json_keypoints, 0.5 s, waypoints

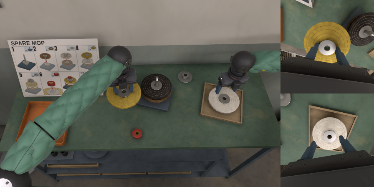R 603 -249 111, 1 0 -100, -20 -98 0, 76. L 714 223 203, 0 0 -100, -20 -98 0, 55. Camera 196 330 1007, 50 -18 -85, -35 -94 -1
{"right": {"points": [601.8, -248.6, 230.8, 612.5, -201.4, 111.0, 593.1, -295.7, 110.7]}, "left": {"points": [713.6, 223.1, 322.9, 706.7, 186.3, 202.9, 721.5, 259.8, 203.0]}}

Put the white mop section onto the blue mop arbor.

{"right": {"points": [589.6, -254.1, 218.1, 599.3, -207.2, 98.0, 580.0, -301.4, 98.2]}, "left": {"points": [705.9, 264.8, 201.2, 699.7, 233.0, 81.2, 712.6, 296.9, 81.3]}}
